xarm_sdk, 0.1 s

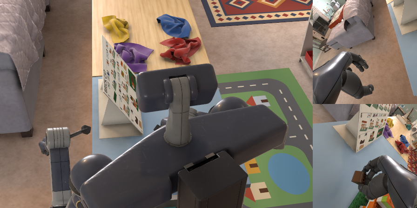R 440 -227 867, 0 1 -100, 99 -11 0, 10, tips 15 31 124, 22 70 126, 5 41 120, -10 43 56, -22 42 51. L 483 199 964, -1 0 -100, -100 0 1, 43, tips 15 -18 124, 24 -76 125, 6 -75 125, -10 -41 66, -21 -39 60. Base. Camera -592 418 2138, 65 -37 -66, -51 -86 -1
right.set_servo_cartesian([439.8, -227.2, 867.0, 179.9, -0.7, 83.8])
right.set_gripper_position(90)
right.move_thumb(14.9, 30.6, 123.6)
right.move_index(22.0, 70.4, 126.0)
right.move_middle(5.4, 40.9, 119.6)
right.move_ring(-10.3, 42.9, 56.0)
right.move_little(-22.1, 41.8, 50.7)
left.set_servo_cartesian([482.6, 199.3, 963.5, 179.7, 0.1, -90.2])
left.set_gripper_position(381)
left.move_thumb(15.0, -17.7, 124.2)
left.move_index(24.0, -75.9, 125.2)
left.move_middle(6.1, -75.5, 125.1)
left.move_ring(-10.1, -40.5, 66.3)
left.move_little(-21.0, -38.8, 59.6)
base.move(0.0, 0.0, 0.0)

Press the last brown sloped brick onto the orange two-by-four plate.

right.set_servo_cartesian([445.8, -209.6, 849.4, 179.8, -0.2, 67.8])
right.set_gripper_position(0)
right.move_thumb(19.1, 53.7, 115.5)
right.move_index(20.2, 45.4, 117.9)
right.move_middle(5.6, 41.1, 120.1)
right.move_ring(-10.6, 42.4, 55.8)
right.move_little(-21.6, 41.8, 50.6)
left.set_servo_cartesian([482.6, 199.5, 963.4, 179.7, 0.0, -90.2])
left.set_gripper_position(385)
left.move_thumb(15.3, -17.0, 124.2)
left.move_index(24.0, -75.6, 125.2)
left.move_ring(-10.1, -40.5, 65.8)
left.move_little(-20.7, -38.7, 59.7)
